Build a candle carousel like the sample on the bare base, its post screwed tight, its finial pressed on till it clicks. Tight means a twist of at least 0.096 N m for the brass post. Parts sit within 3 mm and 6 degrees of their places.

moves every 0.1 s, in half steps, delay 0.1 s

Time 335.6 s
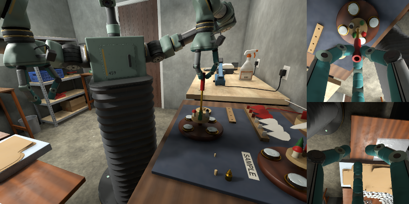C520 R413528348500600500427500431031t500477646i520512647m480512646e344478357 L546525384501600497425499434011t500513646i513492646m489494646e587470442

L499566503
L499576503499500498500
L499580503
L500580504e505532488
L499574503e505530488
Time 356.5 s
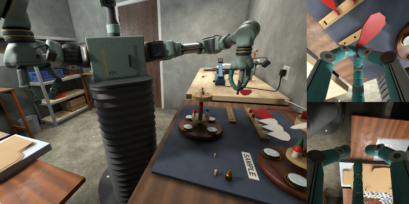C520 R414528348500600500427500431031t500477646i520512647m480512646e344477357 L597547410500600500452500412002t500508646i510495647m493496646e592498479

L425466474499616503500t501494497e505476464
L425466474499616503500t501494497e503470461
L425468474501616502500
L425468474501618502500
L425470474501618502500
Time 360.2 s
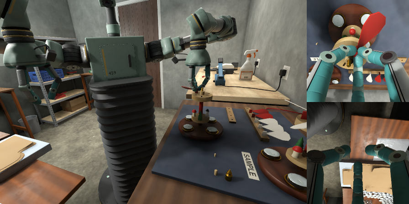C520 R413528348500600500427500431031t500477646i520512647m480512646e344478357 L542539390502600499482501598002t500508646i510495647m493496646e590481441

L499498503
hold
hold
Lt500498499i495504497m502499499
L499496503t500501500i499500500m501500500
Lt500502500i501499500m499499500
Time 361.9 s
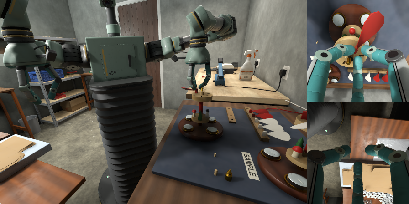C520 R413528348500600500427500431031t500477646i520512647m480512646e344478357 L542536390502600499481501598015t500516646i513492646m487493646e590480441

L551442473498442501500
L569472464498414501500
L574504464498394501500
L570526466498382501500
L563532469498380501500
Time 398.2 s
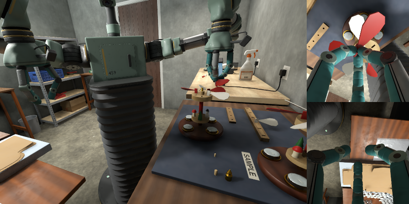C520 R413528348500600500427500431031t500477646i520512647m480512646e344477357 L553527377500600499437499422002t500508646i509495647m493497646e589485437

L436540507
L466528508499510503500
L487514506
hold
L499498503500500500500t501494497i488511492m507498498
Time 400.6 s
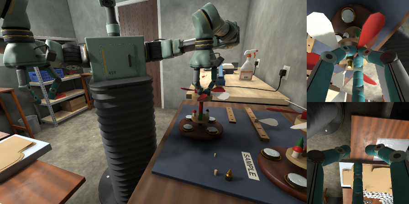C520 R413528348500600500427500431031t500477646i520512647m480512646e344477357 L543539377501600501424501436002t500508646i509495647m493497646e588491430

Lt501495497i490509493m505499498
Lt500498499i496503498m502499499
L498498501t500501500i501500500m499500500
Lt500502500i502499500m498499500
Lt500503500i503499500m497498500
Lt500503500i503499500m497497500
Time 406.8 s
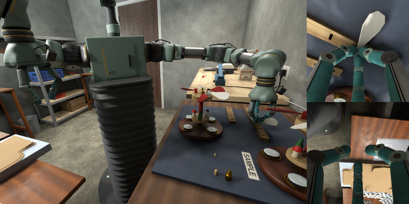C520 R414528348500600500427500431031t500477646i520512647m480512646e344477357 L608576383500600500562500422002t500509646i509495647m493498646e593510452

hold
L498488501
L498478501
L498464501i489508494
L496454502
L490436503500502500500
L480418505500506500500
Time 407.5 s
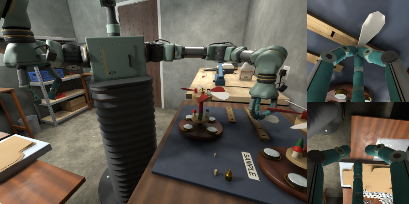C520 R414528348500600500427500431031t500477646i520512647m480512646e344477357 L608572383500600499562500421002t500509646i509495647m493498646e594508453

L456394506500528500500m509500496
L432380507500554500500
L416384505500584500500
L411396504501604502500
L411412501503618501500
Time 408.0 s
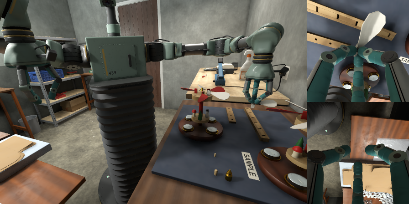C520 R414528348500600500427500431031t500477646i520512647m480512646e344477357 L599552384500600499541499409002t500509646i509495648m493497646e594501455

L411422499501622502500
L411428499500622500500t501494497i489509493m509499496
L409432500499622503500
L406434499500622500500
L404438500501622502500
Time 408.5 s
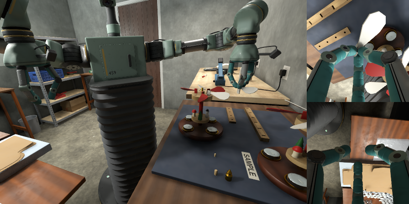C520 R414528348500600500427500431031t500477646i520512647m480512646e344477357 L581536384500600500458499409002t500509646i509495648m493497646e593492452

L403442498498622501500
L402446499499622503500
L393454499499622503500
L386466498498620501500
L380502501498606501500
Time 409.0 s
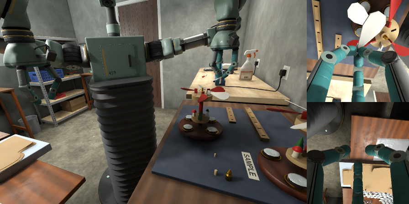C520 R413528348500600500427500431031t500477646i520512647m480512646e344477357 L560524383499600500403499474002t500509646i509495648m493497646e591484444

L385536501498584501500e483498437
L412558503501552502500e488514448
L446558504501526502500t501495498m508498497e495524467
L478540504
hold
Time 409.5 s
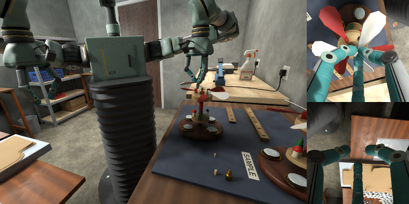C520 R413528348500600500427500431031t500477646i520512647m480512646e344477357 L540530383499600500404499529002t500509646i509495648m493497646e588483433

hold
L499498503
hold
hold
hold
hold
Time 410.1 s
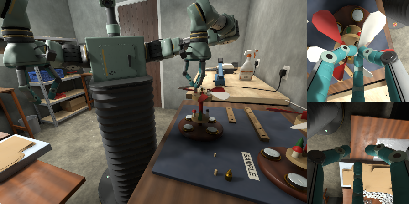C520 R413528348500600500427500431031t500477646i520512647m480512646e344477357 L539533383498600500405498530002t500509646i509495648m493497646e588485433

L501498502t501495497i488509492
hold
L501500502
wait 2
L500506504496502497500
L500516504495502494500
L500522504
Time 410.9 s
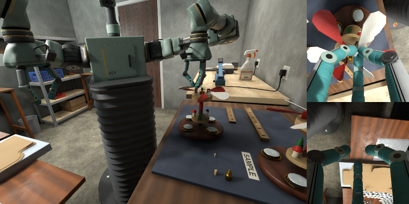C520 R413528348500600500427500431031t500477646i520512647m480512646e344477357 L539534383499600500405499531002t500509646i509495647m493497646e588485433

L499524503497500495500
L499522503499502498500
L499518503499506498500
hold
L499504503
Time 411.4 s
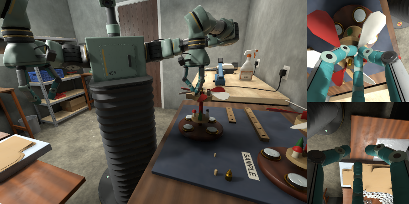C520 R413528348500600500427500431031t500477646i520512647m480512646e344477357 L539539383502600498405502533002t500509646i509495647m493497646e589487433

hold
hold
hold
Lt501496498i491508494m505499498
Lt500499499i497503498m502499499
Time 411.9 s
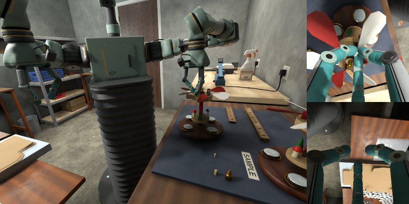C520 R413528348500600500427500431031t500477646i520512647m480512646e344477357 L539539383502600498406503533002t500509646i509495647m493497646e589487433

Lt500501500i501500500m499500500
Lt500502500i502499500m498499500
Lt500503500i502498500m497498500
Lt500503500
Li501499500m498498500
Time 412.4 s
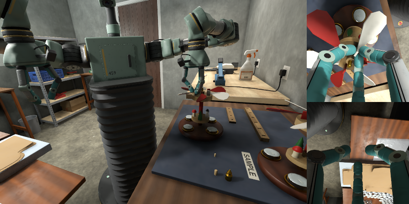C520 R413528348500600500427500431031t500477646i520512647m480512646e344477357 L539539383502600498406503533007t500512646i512494648m491497646e589487433

hold
L499496503m498498501
hold
L496490502t500504500i504498499m494496501
L497478499t500508500i507496499m489493500
L498462492t500508500m488493500
L503452461t500504501i504497500m494496501
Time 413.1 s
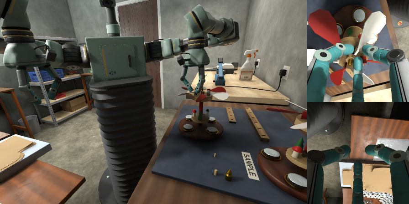C520 R413528348500600500427500431031t500477646i520512647m480512646e344477357 L539537383502600498406502533021t500519646i516491647m483491646e588487432

L508452425m499499501
L513472385m502501500
L516500359500498500500m502501500
L517530347500490500500t500501500
L517552347500478500500
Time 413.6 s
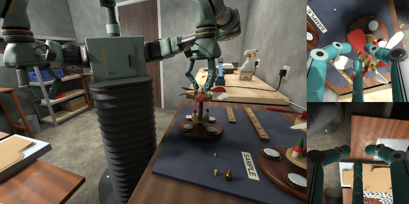C520 R413528348500600500427500431031t500477646i520512647m480512646e344477357 L541532363501600499406502533027t500521647i519489647m481489647e583482422

L516570354498462501500
L516582359498450501500
L514596369498444501500
L512608378501442502500
L509620400500448500500
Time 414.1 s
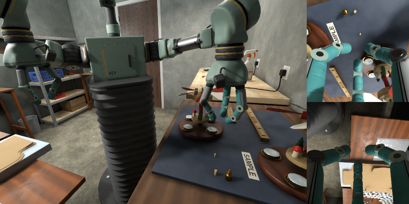C520 R413528348500600500427500431031t500477646i520512647m480512646e344477357 L544547333500600500400500504028t500522647i519489647m481489647e571489401

L504624422500458500500
L500608451498472501500
L500584473
L500548491
L500522500497498499500
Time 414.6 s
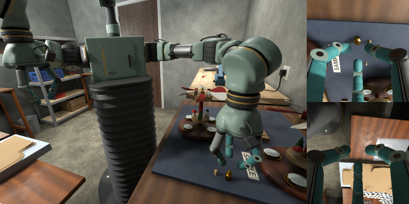C520 R413528348500600500427500431031t500477646i520512647m480512646e344477357 L545569319499600501402500480028t500522647i519489647m481489647e559503389

hold
hold
hold
L501514502
L502530504
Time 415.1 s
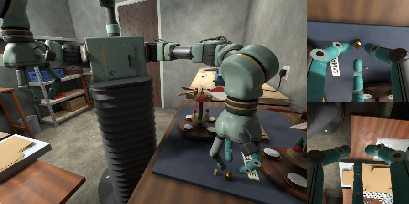C520 R413528348500600500427500431031t500477646i520512647m480512646e344477357 L545571319500600500402500480028t500522647i519489647m481489647e559505389

L500542504
L500540504
L499526503
hold
hold
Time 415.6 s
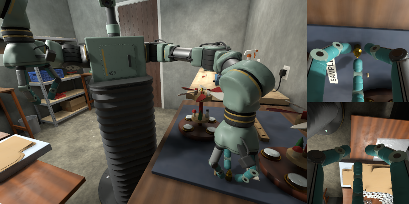C520 R413528348500600500427500431031t500477646i520512647m480512646e344477357 L545579319500600500402500480028t500522647i519489647m481489647e558510389

Lt500495500i496502500m504502500
Lt500494500i495503500
Lt500494500m505503500
Lt500494500i495503500m505503500
Lt500494500i495503500m505503500
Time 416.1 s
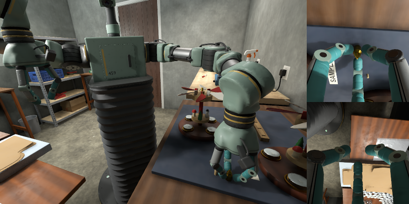C520 R413528348500600500427500431031t500477646i520512647m480512646e344477357 L545579319500600500402500480017t500516647i515491647m485491647e558510388

Lt500494500i495503500m505503500
Lt500494500i495503500m503502500
Lt500497498i495503497m505503497
Lt500494496i492505495m508505495
Lt500495496
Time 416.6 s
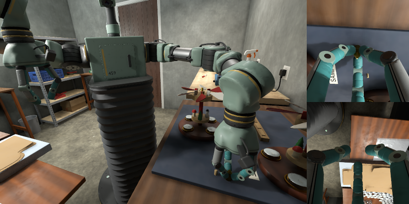C520 R413528348500600500427500431031t500477646i520512647m480512646e344477357 L545578319500600500402500480009t500511647i511493647m488493647e558510388

Lm507504496
Li494503496
hold
hold
Lt500494497i492504496m508504496
Li491504495m509504495
L500498504t500492496i490505495m510505494
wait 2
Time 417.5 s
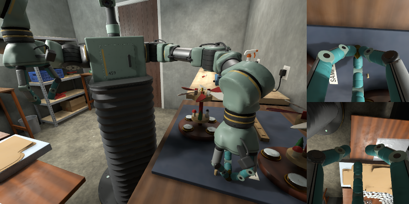C520 R413528348500600500427500431031t500477646i520512647m480512646e344477357 L544579319500600500402500480007t500511646i510494646m489494646e558510388

hold
L502480504
L501460506e500486496
L502424513500502500500e509464505
L500396522500506500500
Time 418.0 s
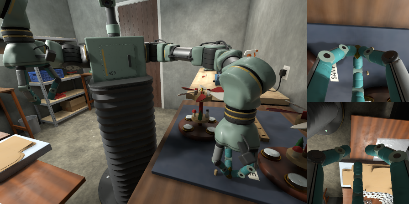C520 R413528348500600500427500431031t500477646i520512647m480512646e344478357 L545575319500600500402500480007t500510646i510494646m490494646e558509389

L501372539500510500500
L502366559500514500500
L502370581500518500500
L503374597500520500500
L502388613503522501500
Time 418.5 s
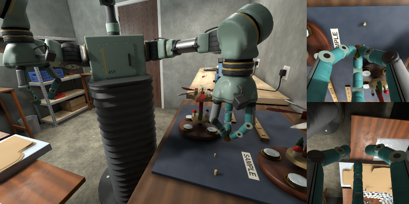C520 R413528348500600500427500431031t500477646i520512647m480512646e344477357 L545550329500600499401500489007t500510646i510494646m490494646e567495396

L502398623503522501500
L502408632503522501500
L502416637501522502500
L502426641501522502500e548470599
L501434644501520502500e543476601
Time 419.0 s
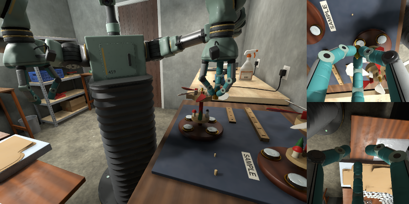C520 R413528348500600500427500431031t500477646i520512647m480512646e344477357 L545530355500600499400500504007t500510646i510494646m490494646e579482414

L500448642502516499500e539488599
L501462633502512499500
L502488604
L500508569503504501500
L500514536i489505494m510506494
